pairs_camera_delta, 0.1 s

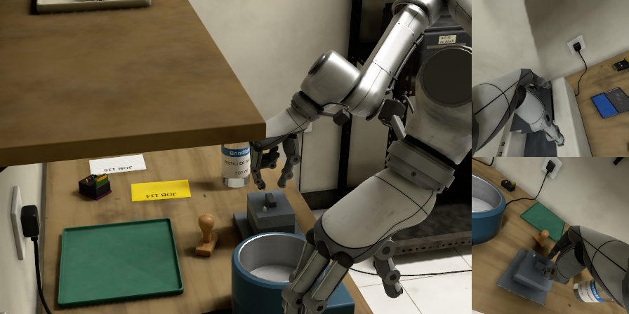R 69 47 1316, -1 88 47, -99 7 -15, 10, tips 15 32 134, 16 71 136, 7 45 76, -11 43 70. L 109 147 699, 0 89 47, 87 -23 44, 104, tips 9 10 133, 25 -112 135, 6 -113 135, -11 -113 131. Base. Camera 773, 0 -88 -47

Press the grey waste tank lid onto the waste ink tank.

R: position x=+0 y=-37 z=-20 rotation rx=+0.1 ry=+0.0 rz=-0.1 thumb thumb_x=+0 thumb_y=+0 thumb_z=+0 index index_x=+0 index_y=+0 index_z=-1 middle middle_x=+0 middle_y=+0 middle_z=+2 ring ring_x=+0 ring_y=+0 ring_z=+1 | L: position x=+0 y=+0 z=+0 rotation rx=+0.1 ry=+0.0 rz=+0.0 | base forward=+0 left=+0 turn_left=+0.0
